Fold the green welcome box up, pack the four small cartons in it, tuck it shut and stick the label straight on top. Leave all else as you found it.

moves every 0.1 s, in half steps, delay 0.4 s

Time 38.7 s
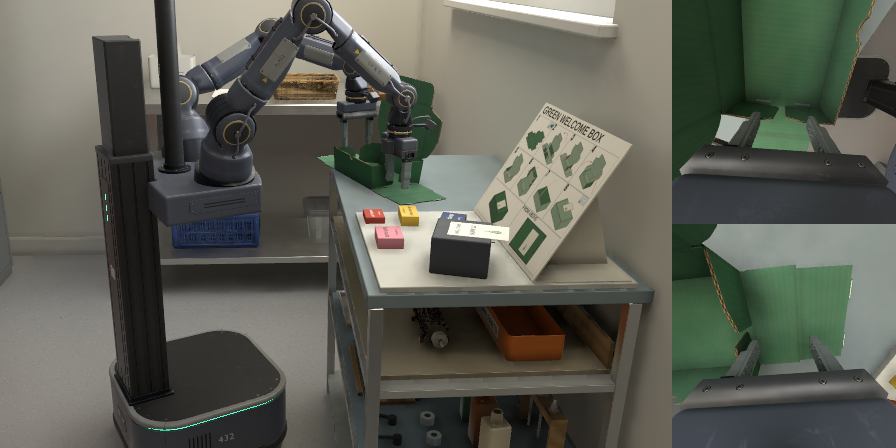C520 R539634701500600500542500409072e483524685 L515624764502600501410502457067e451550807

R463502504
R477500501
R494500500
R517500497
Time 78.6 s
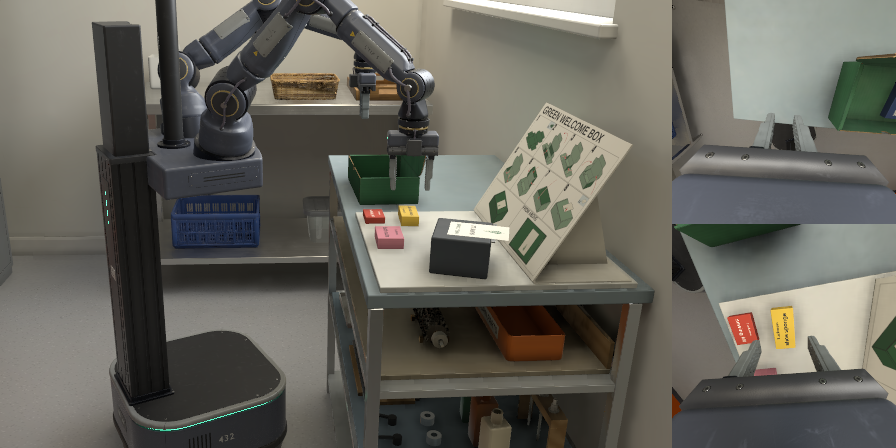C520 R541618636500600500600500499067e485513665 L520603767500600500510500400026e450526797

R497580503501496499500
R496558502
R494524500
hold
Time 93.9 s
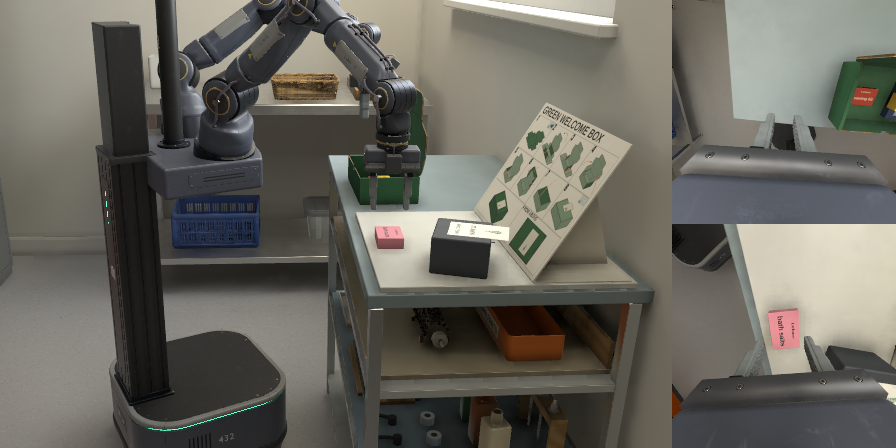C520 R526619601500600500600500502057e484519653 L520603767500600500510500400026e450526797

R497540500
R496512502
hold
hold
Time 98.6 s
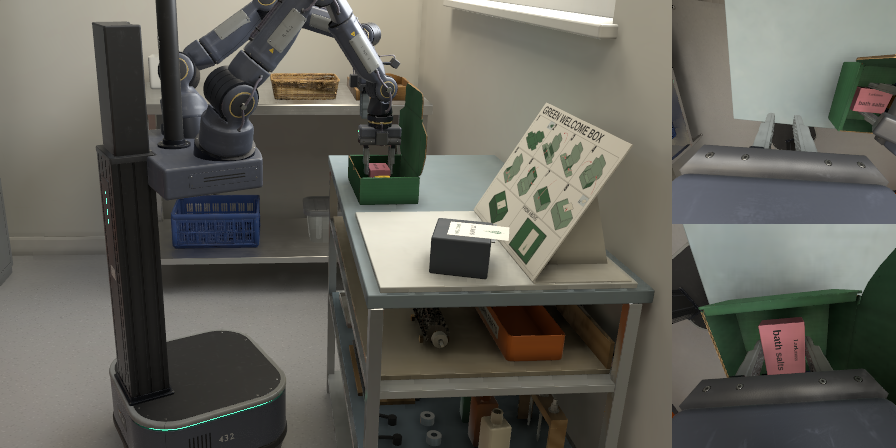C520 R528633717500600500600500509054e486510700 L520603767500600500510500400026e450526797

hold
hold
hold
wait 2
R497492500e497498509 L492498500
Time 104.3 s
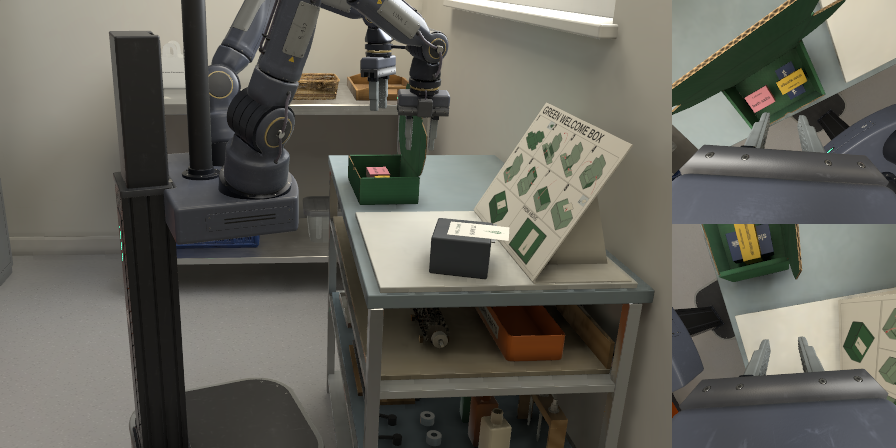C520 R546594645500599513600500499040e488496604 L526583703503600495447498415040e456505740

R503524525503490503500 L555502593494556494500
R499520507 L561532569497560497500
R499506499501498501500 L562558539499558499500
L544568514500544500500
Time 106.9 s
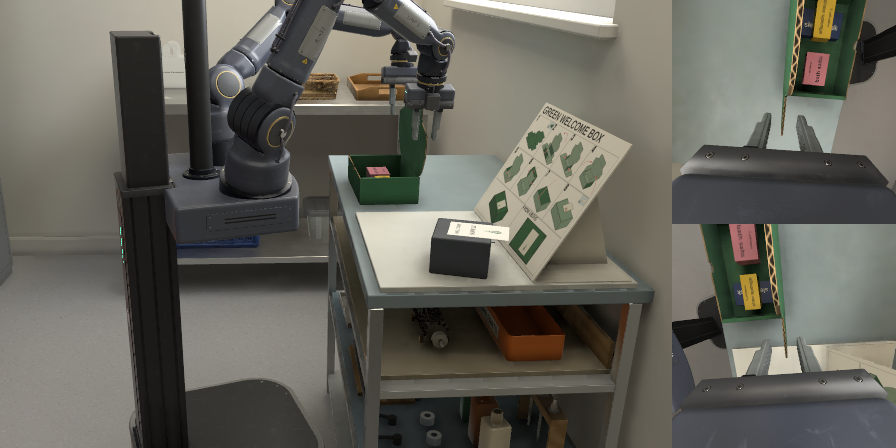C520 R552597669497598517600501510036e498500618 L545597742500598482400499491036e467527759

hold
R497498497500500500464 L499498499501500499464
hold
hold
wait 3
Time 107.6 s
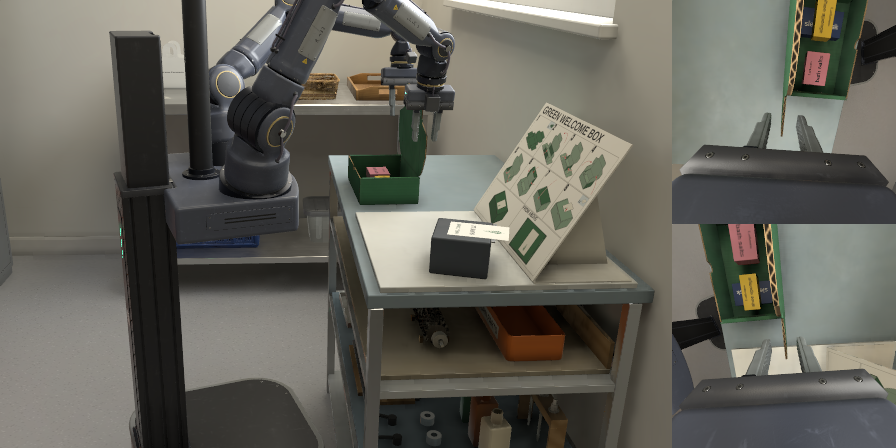C520 R552597669497598517600501510036e498500618 L545597742501598482400499491036e467527759

R497500500
hold
hold
hold
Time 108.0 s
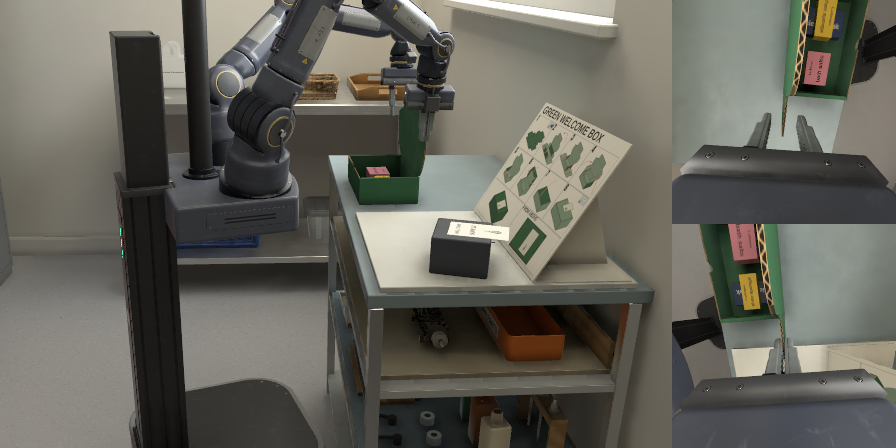C520 R552597669497598517600501510002e498500618 L545597742501598483400499491036e467527759

R492500500500518500500 L493500496500482500500
R480500501501552499500 L481500493497448500500
R470500505503576500500 L471500489497424500500
R469498509504584498500 L471500484496416499500e456462494
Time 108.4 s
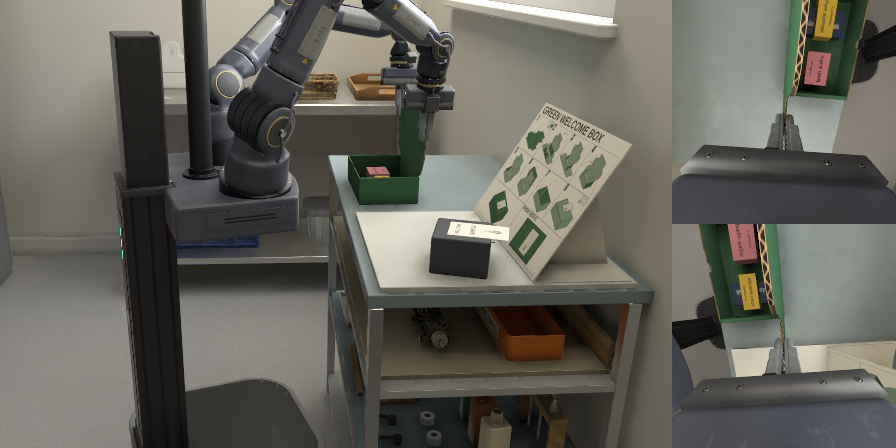C520 R552597669498598517600501509002e498500618 L545597742501598483400499491002e467527759

R473498513504588498500 L475498482496420499500
R475498518504590498500 L480498481496428499500
R477498522506594497500 L485498483496444499500
R479498527504600496500e444498571 L488498486496462499500
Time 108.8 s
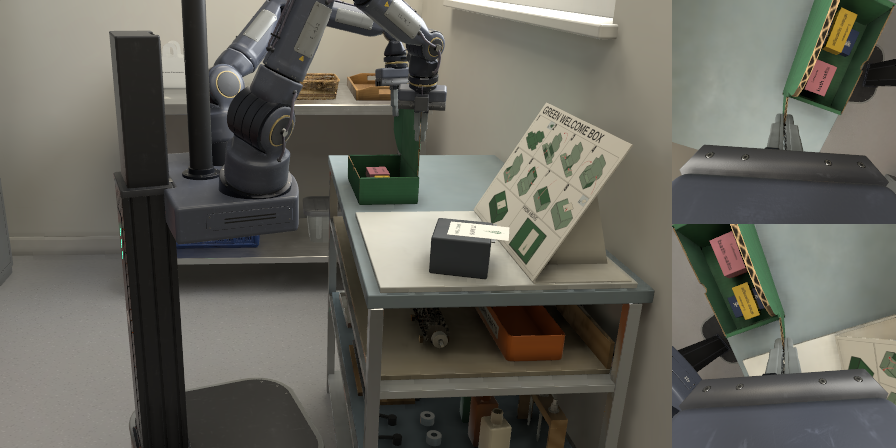C520 R548597669504598517597500477002e493497619 L542597741507598484409500459002e461522759

R485498533504602493500e437506592 L494498492496478499500
R490498534503600489500e435518601
R498498531501598482500e432532609
R505500530498596476500e430550621
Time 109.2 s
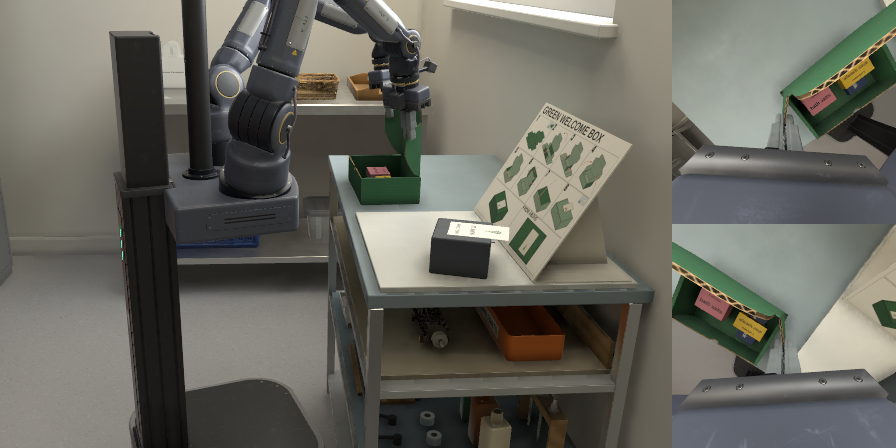C520 R543597673516598512562499421002e483495626 L538597738517598489442501419002e454514755

R509500525492588476500e442566619 L496498499499498504500
R512500522488582478500e462576610
R513500515488566483500e485570585 L497496497
R510502510490550490500
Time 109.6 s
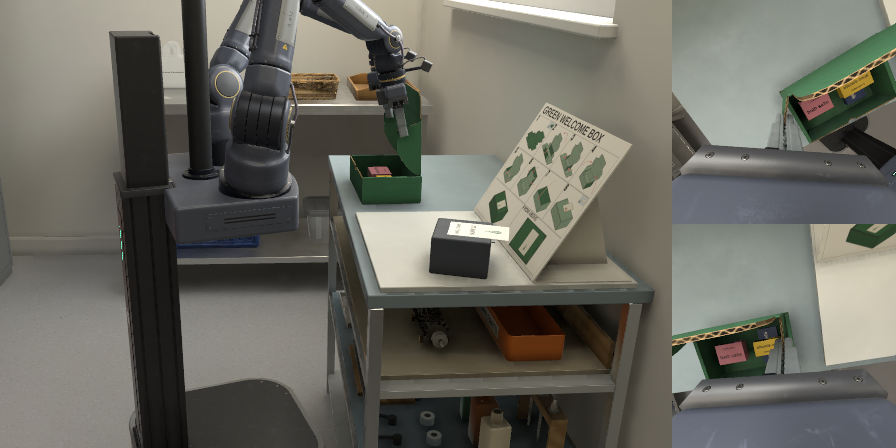C520 R541597680526597497490499401002e469498647 L537597737520598490450501413002e453512754

R507504501493534496500
hold
R496502490497486503500 L498498493499498499500
R488502480503450508500 L497498492499492499500
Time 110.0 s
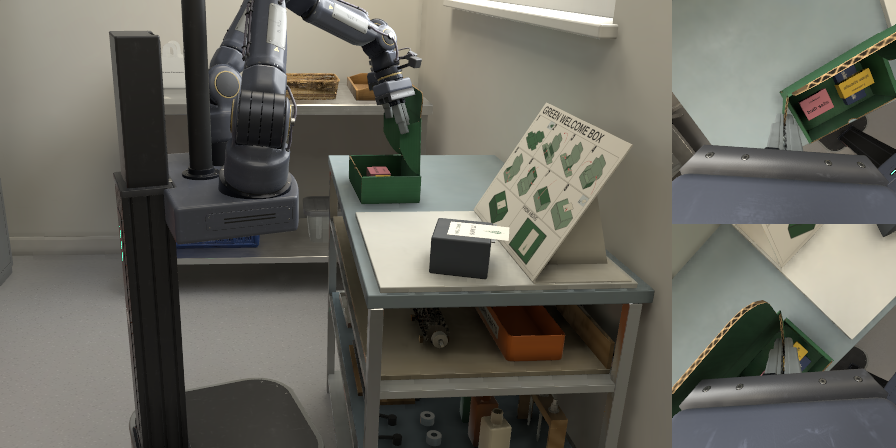C520 R543597686531592474436500423002e461512668 L537597738518598490451500413002e453512754

R484502471506422517500 L494498489497478497500
R482500467509408525500 L494498483497460494500
R486500462506404525500 L497498477497442494500
R493500461502402524500 L496498472498428493500
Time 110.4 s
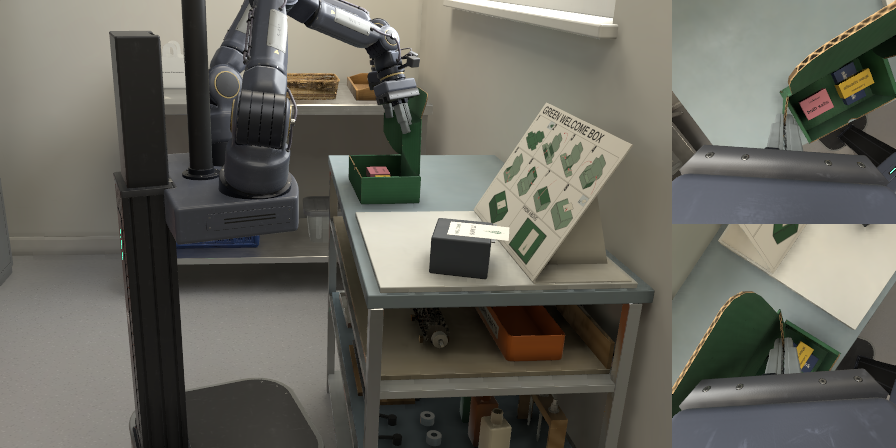C520 R544597687530591470429501430002e461515671 L537597737518598490452500412002e454512753

R501500465501406520500 L499498469501418490500
R505500469499414513500 L505498469502416483500
R504498479499432507500 L509498470507416479500
R500498489497460506500 L512498473511416477500e522482439
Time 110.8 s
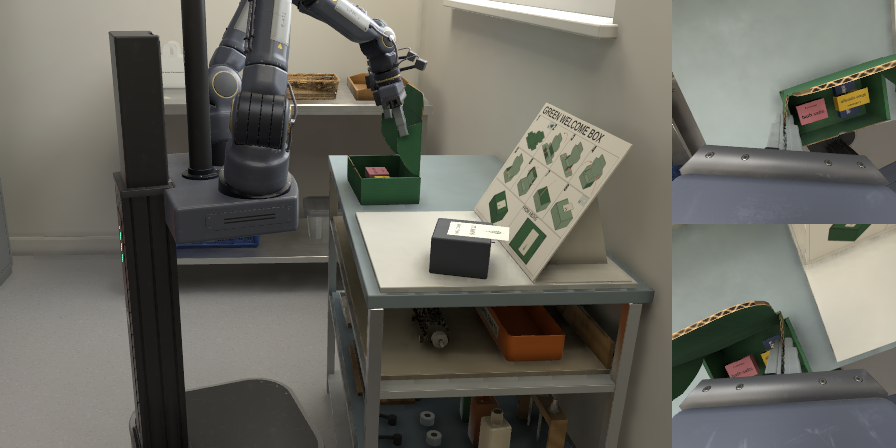C520 R541597680531595496488499401002e467499648 L536597734520598495478500402002e453509749

R498498496499484504500 L515498476514422480500
L516500480514430483500
L514500483512444487500
L508500488508464494500
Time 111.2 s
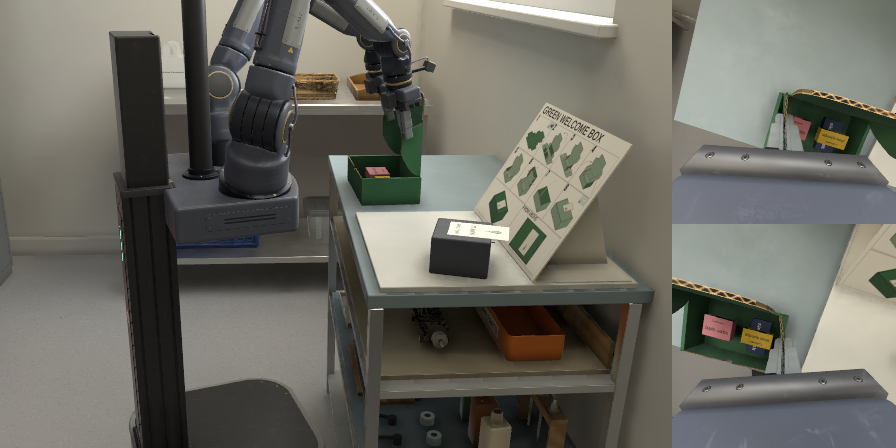C520 R542597674520597512549500413002e480494628 L537597728526596512540501409002e454503737

L501500496503496500500
L490500507496540504500
R494500506499502501500 L482500513492568509500
R495500509500510500500 L482500516489570514500
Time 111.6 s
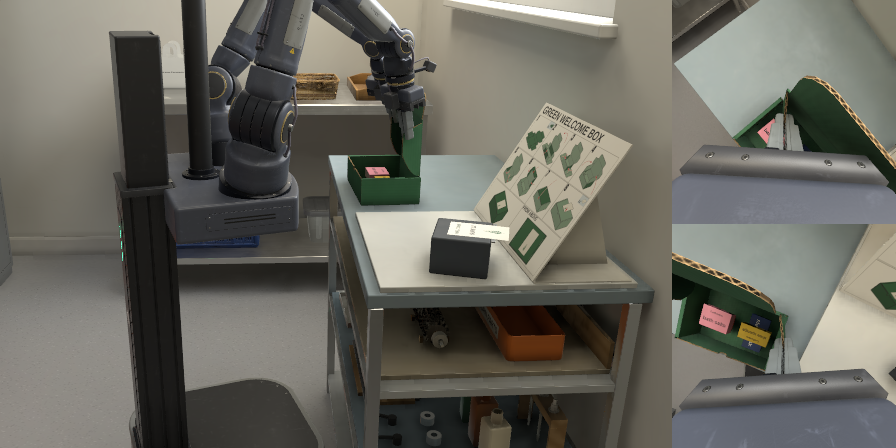C520 R543597673519597512555500416002e481494626 L540597724524591534581500442002e462502725

R495500509500516497500 L485502516489562517500
R497500509500518497500 L488502516491558516500
R497500509501520496500 L489502520492566517500
R496500510501522496500 L492502526496580518500
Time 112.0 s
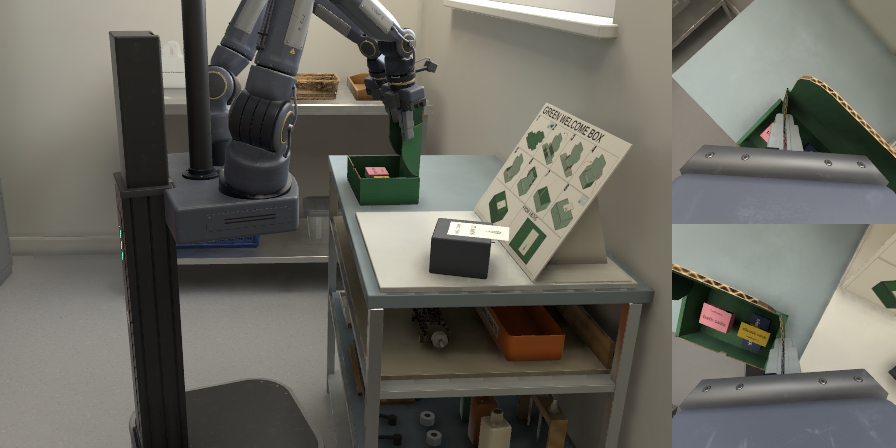C520 R542597673517598512554501416002e482494627 L539597726529592527567501426002e458501729

R496500510501522496500 L494500527498582517500e502534559
R499500507501514496500 L495500517499552510500
R500500503
hold
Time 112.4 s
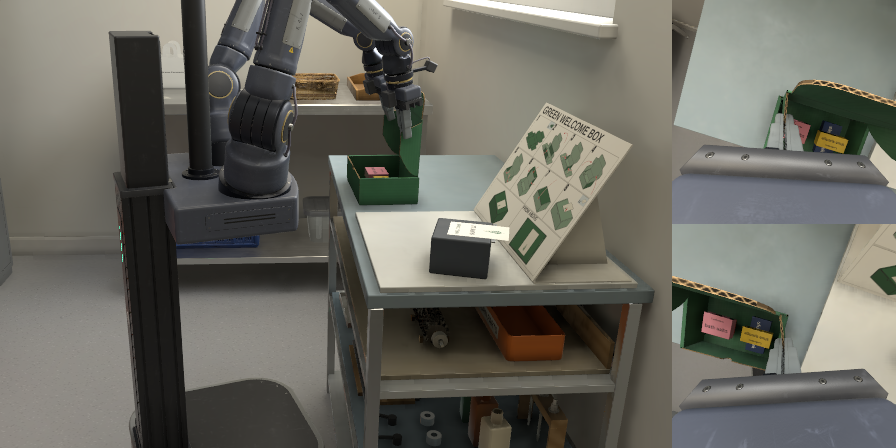C520 R542597674518598509543500410002e480495630 L536597730529596507524500403002e452504741

hold
R501500499500502497528 L497500497500500506518
hold
R499500499501500496500
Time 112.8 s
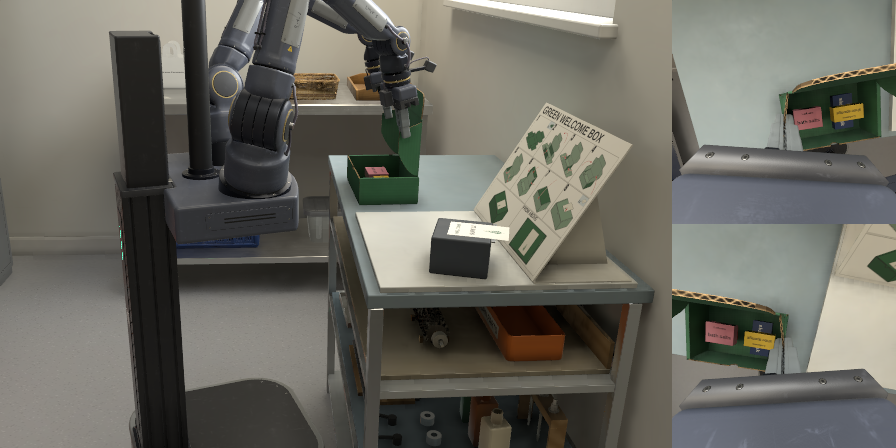C520 R541597676520598507534500406002e478495632 L536597734525597496485499401002e451508749

hold
hold
hold
hold
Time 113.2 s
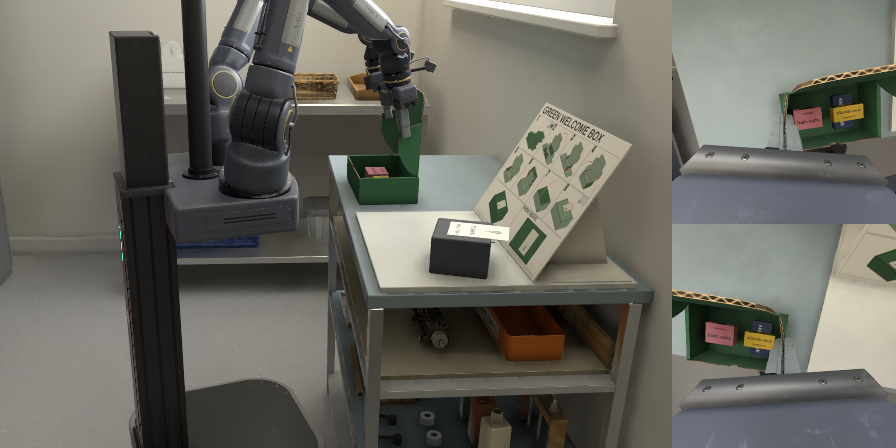C520 R541597676519598507533500406002e478495633 L536597734524597496485499401002e451508749

hold
R499494499 L499494499
R499476499 L497476497501500499500
R498454496500496500500 L491456497500500497500
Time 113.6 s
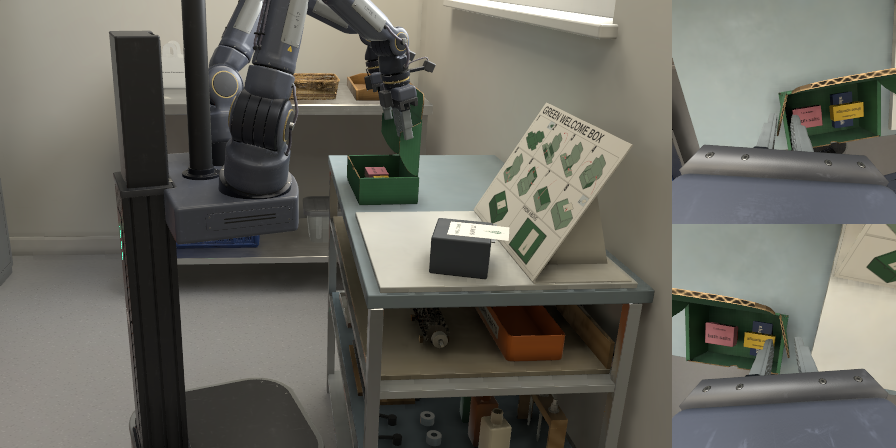C520 R541597676521597508533500406030e477495633 L536597734522597496485499401020e452508749

R501430493497478503500e493490463 L474444498497494500500
R507426490495458509500e509494462 L452452498493486502500
R517450491490434510500e530504474 L418488494486476503500
R522478491489414512500e546512489 L393530484480468503500
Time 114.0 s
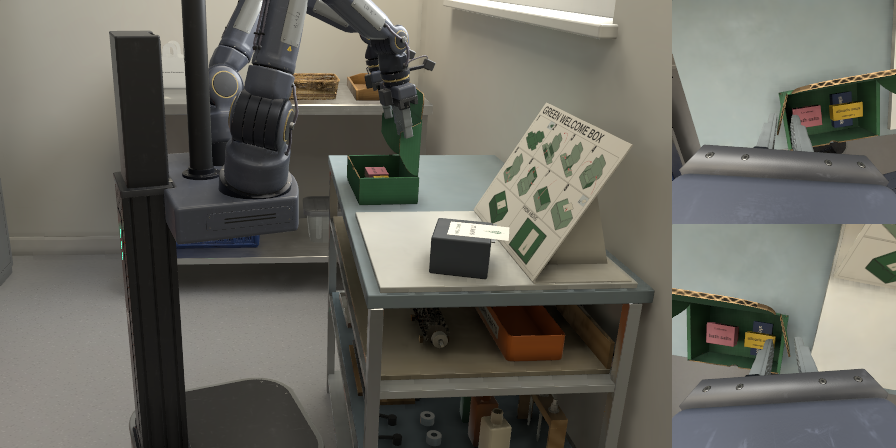C520 R541595676521597508533500406030e477494632 L536595734522597496485499401020e451507748

R524492492488408510500 L407566461482474502500
R525494491488406510500 L436588437487484499500
R527494489486404512500 L463602423493492499500
R524494498489412512500 L481602424497498497500
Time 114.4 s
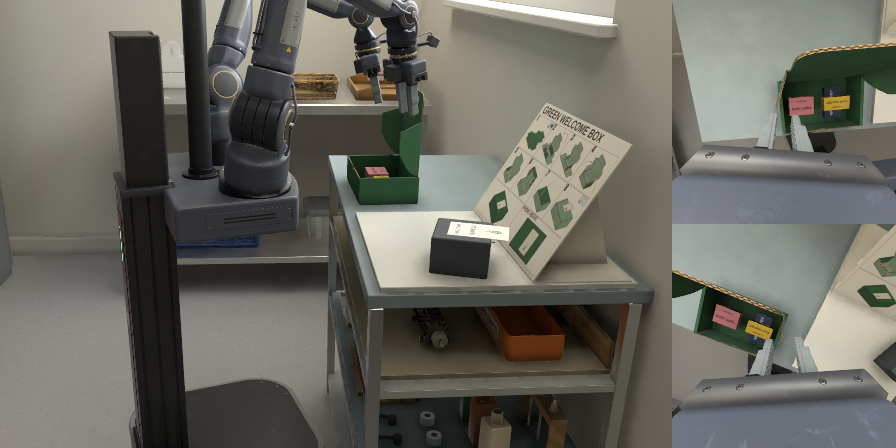C520 R543581674514599509560499420030e478493624 L525587733523597493495494400020e439502746

R511496532493442507500 L492588445497500497500
R500498564496468502500 L493568466
R492498578497486500500 L495538487
R492498570
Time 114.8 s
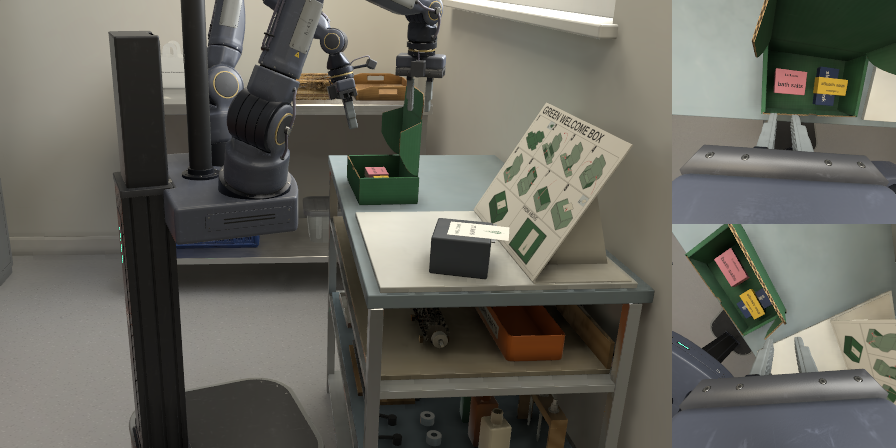C520 R549580673500600504598501479030e490497625 L511605721524596486510484402020e436501745

R494500538 L499498499
R496500510
R499498499
hold
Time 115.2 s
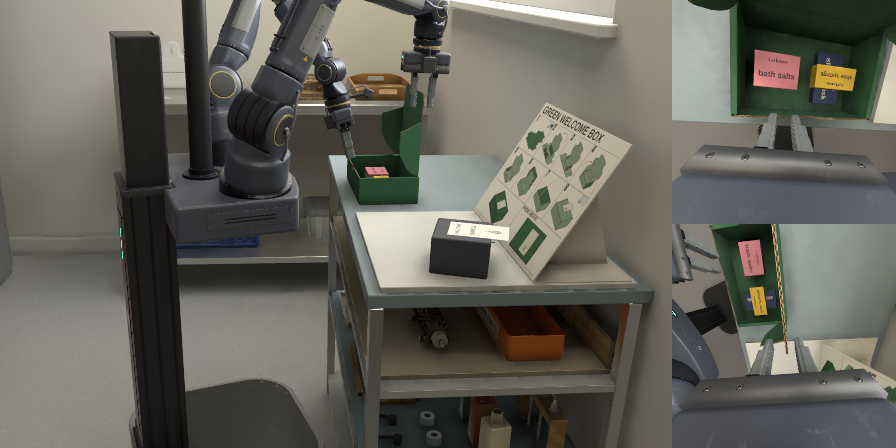C520 R550579684496600499599504510030e496502634 L510620713525596485509482402020e449504744

hold
hold
hold
hold
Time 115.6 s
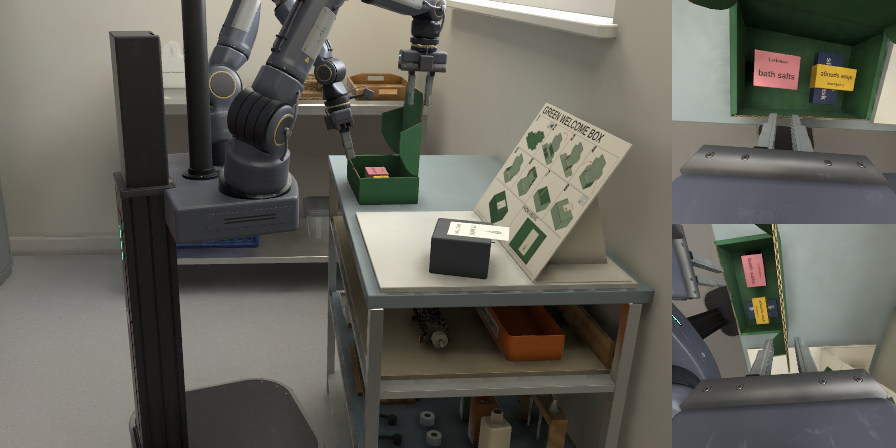C520 R550579689496600499599504509030e496503638 L509620713525596485509482402020e449504744

L500500500
hold
hold
R499498499500500500470 L499498499500500500480
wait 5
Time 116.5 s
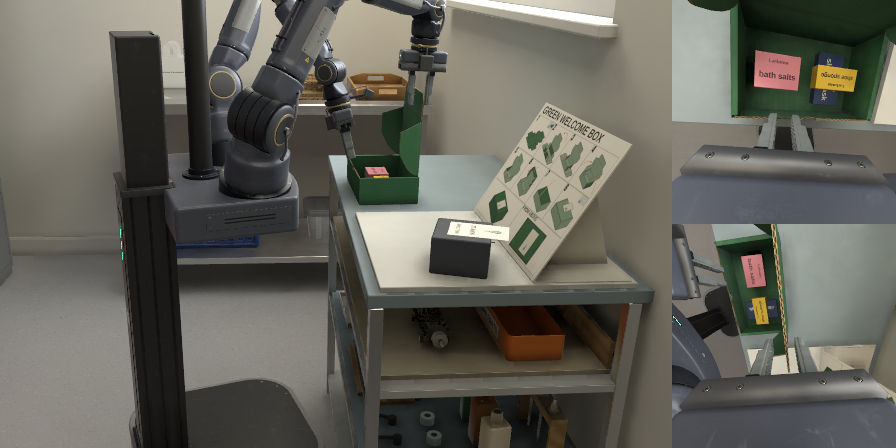C520 R550579690496600499599504509030e496503638 L510620713525596485509482402020e449504744

hold
R496500499503498491500 L497506497
R493500499504498476500 L497518497500498500500
R489502497504498452500e429462479 L497520494
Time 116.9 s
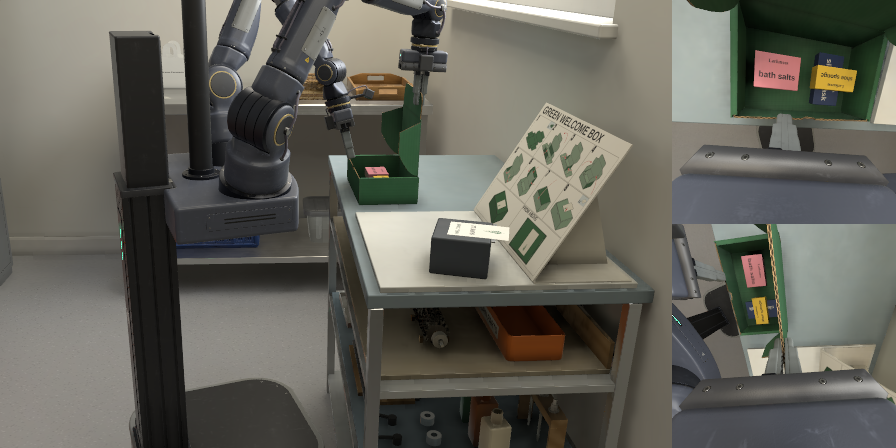C520 R550579690496600499599504509002e496504638 L510620713525596485509482402000e449504744

R484506496507500429500e395454477 L498514496
R480508495508500416500 L497512497
R482512496506500418500
R486512498505498433500
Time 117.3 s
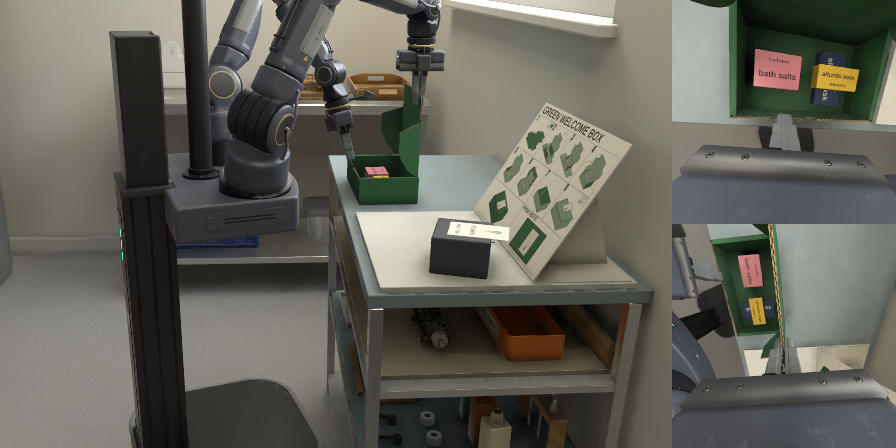C520 R549579690504600500599496510002e493501636 L510622713525596485510482402000e451505744

R491506497503498462500
R501502499498500493500
R513500498495502526500
R517496500493502548500
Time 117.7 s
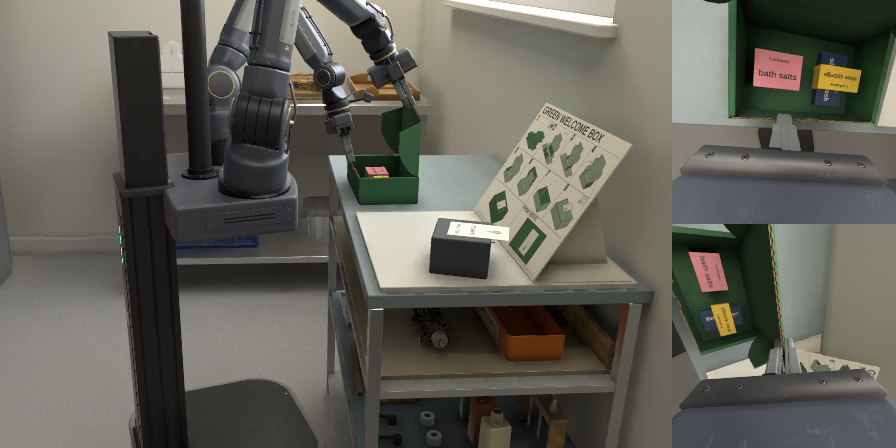C520 R545581689557582506582443508002e468493634 L510623713526595486510482402000e452505743

R517494500493500557500
R511494500494500555500
R504498498498500534500
hold
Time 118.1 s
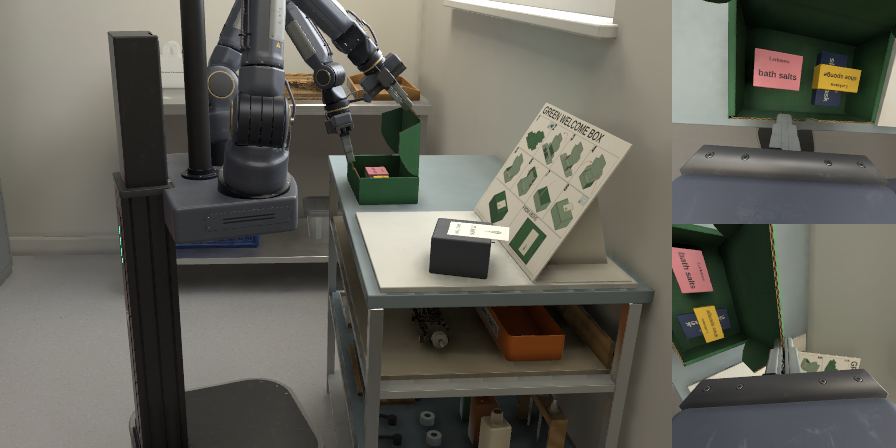C520 R545581689563577507577437508002e464494636 L510623713527595486510482402000e452505743

hold
hold
R499500499501498501512
hold
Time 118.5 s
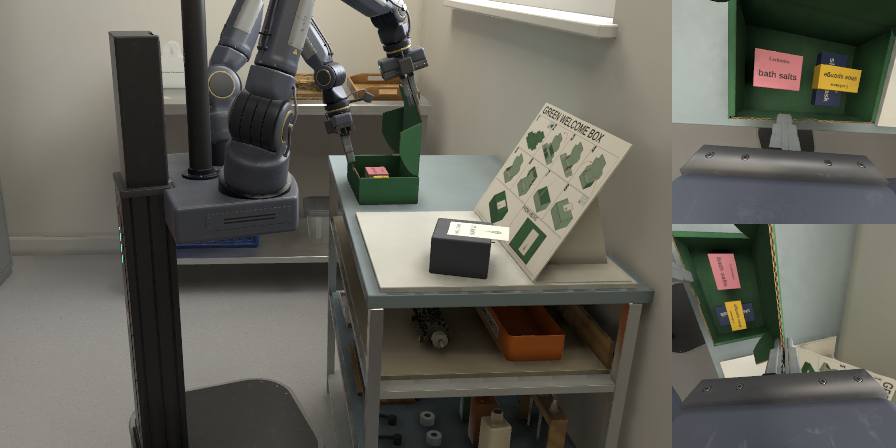C520 R548580689532595503594468510002e481496632 L510623713526595486510482402000e452505743

hold
hold
R499494499500500503500
R497480497500500508500
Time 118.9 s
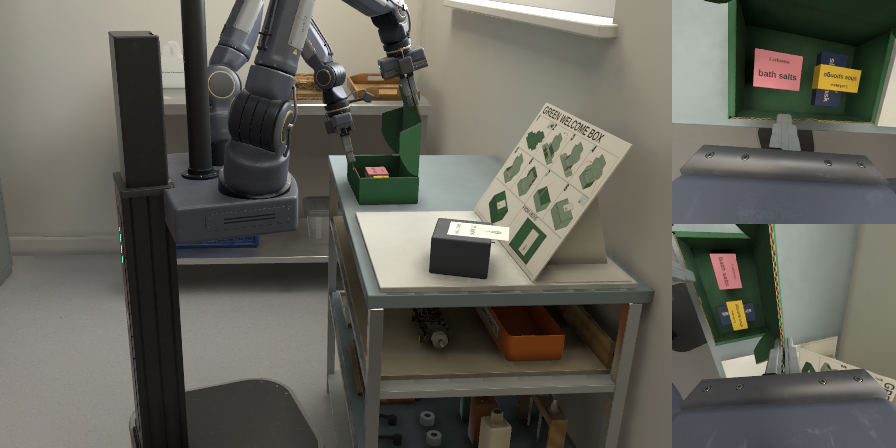C520 R547580689532595503594468510002e481496632 L510623713526595485510482402000e452505743

R494464497499500513500
R497452497498500514500
R500450500499500513500
R501470499
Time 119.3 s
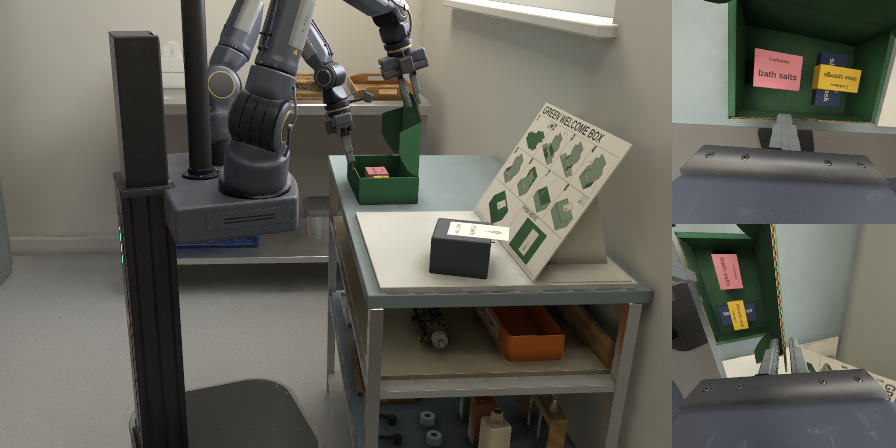C520 R547579690530595503595470510014e482496632 L510623713526595485510482402000e452505743

hold
R499498499
hold
hold
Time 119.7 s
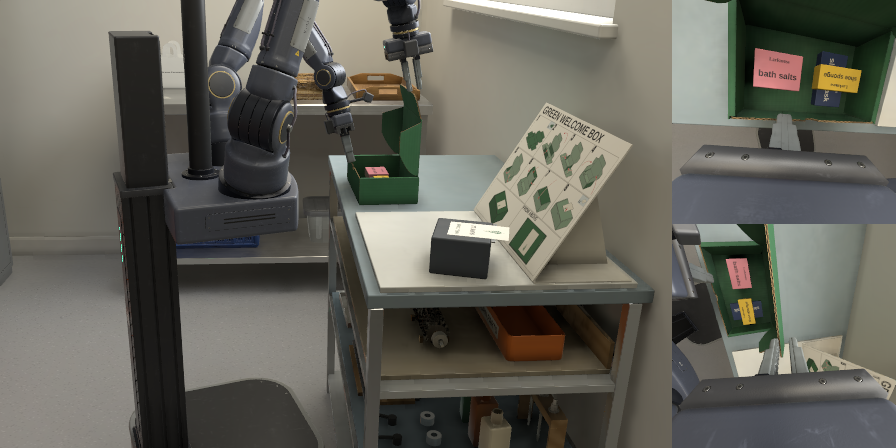C520 R547569689521598502597479510014e484496630 L510623713526595485510482402000e452505743

R497500497500500500486
hold
R499498499
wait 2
R497504497
R494514497500502500500
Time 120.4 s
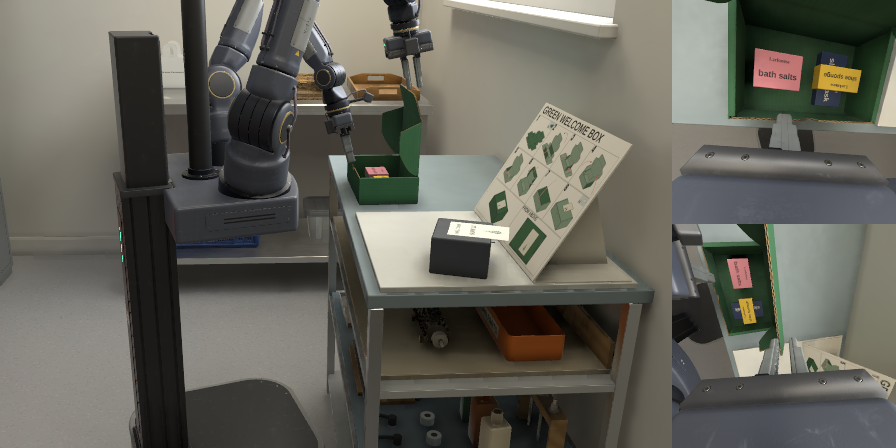C520 R547569689521598502597479511009e484496630 L510623713526595485510482402000e452505743

R490518496500504500500
R484518496
R477516495
R470522497e484494499
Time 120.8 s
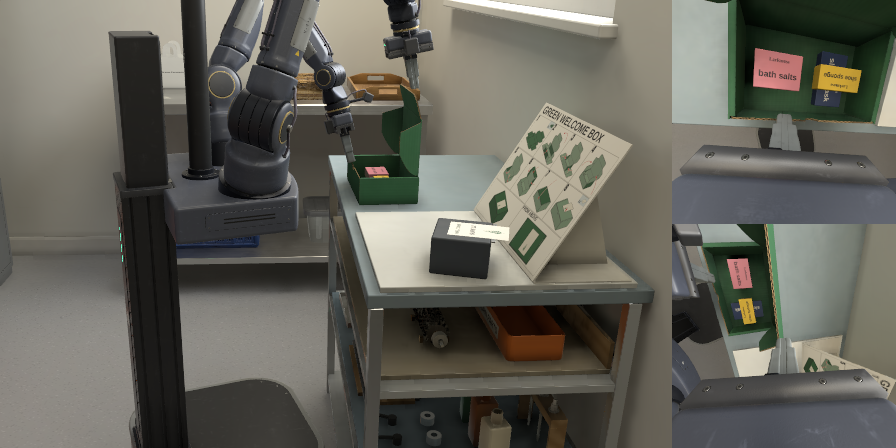C520 R547569689521598502597479511000e484496630 L510623713526595485510482402000e452505743

R466530495e483496500
R463540495
R470550497
R480558498
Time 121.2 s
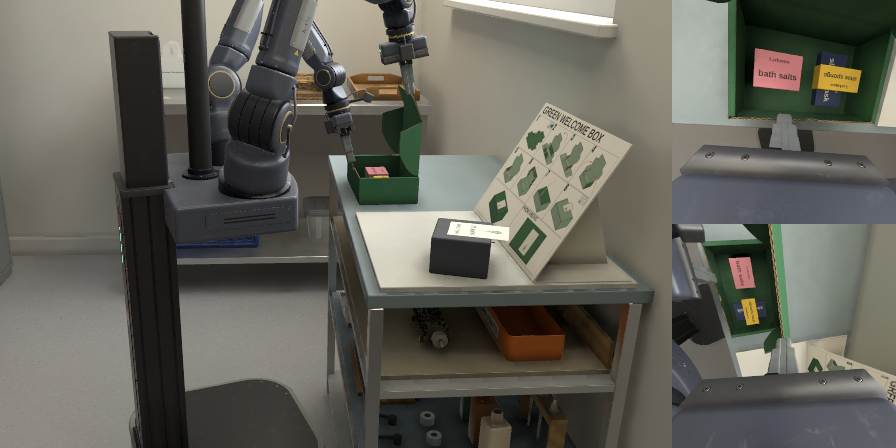C520 R544573689521598502597479509000e483495630 L510623713526595486510482402000e452505743

R493558499
R506550500
R517540500
R524536501
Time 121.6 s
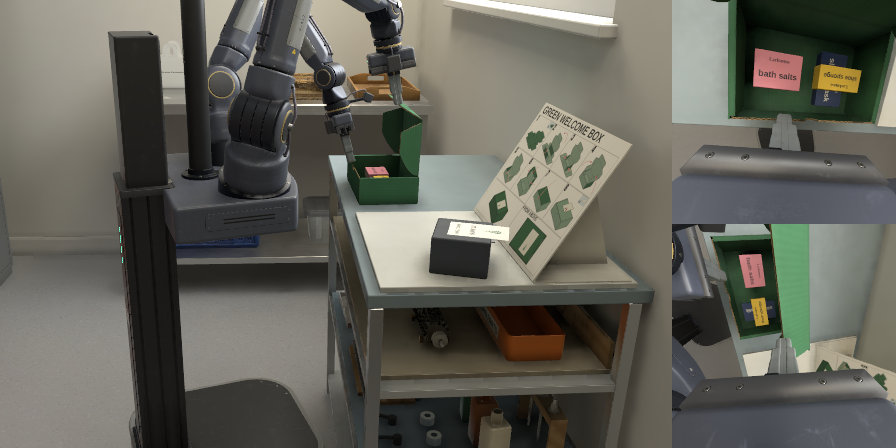C520 R537580688521598502597479509000e480495629 L510623713526595486510482402000e452505743

R530530501
R533524501
R527518501
R514508500
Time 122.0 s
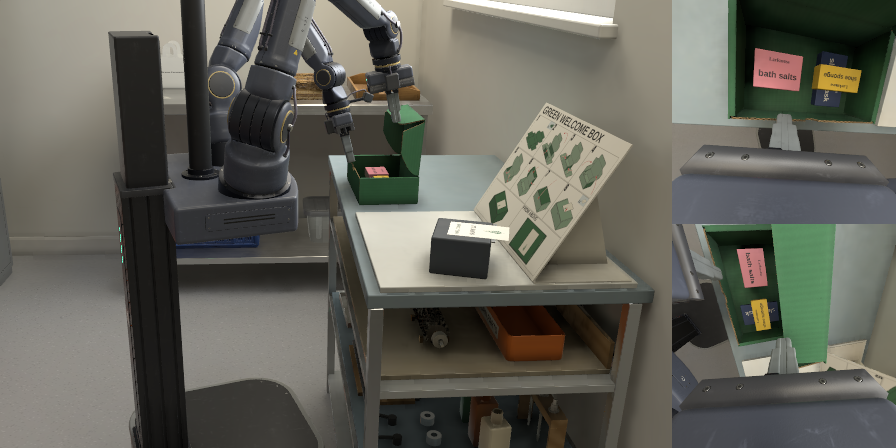C520 R537591688521598502597479509000e482496633 L510623713526595486510482402000e452505743

R491492497
R463472495
R452456493 L496506499
R456450494 L496498499501502501500
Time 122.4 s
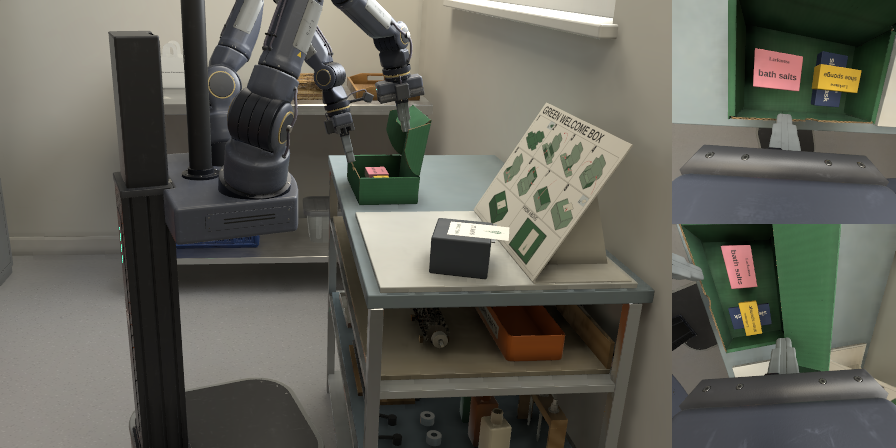C520 R544596689521598502597479509000e487499637 L510623713526595485510482402000e452505743

R469448495 L497484500
R482448496 L497466500
R490462499 L497466500
R496484499 L497482497
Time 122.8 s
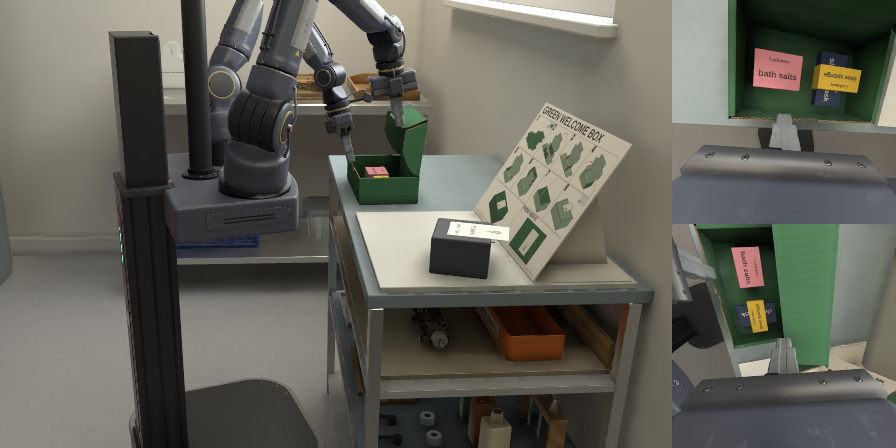C520 R538591688521598502597479509000e483496633 L510623713526595485510482402000e452505743

hold
hold
L499500499
R498500493499500507540 L499492513501500501500
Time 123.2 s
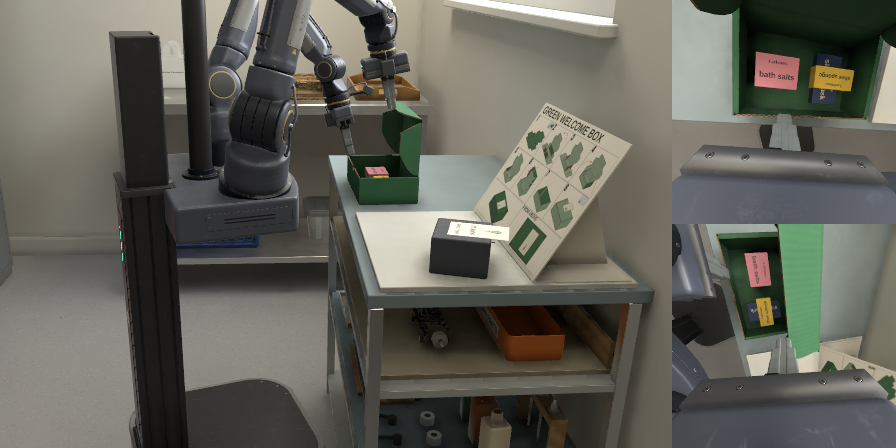C520 R533581688521598502597479509000e479494628 L509618713526596486509483402000e447503744

R502500477498504526540 L501470545506500506500
R505502463495508543540e544514509 L505448579513502510500
R507500452493510557540 L507434603519502512500
R507500446493510565540 L521428603517500514500
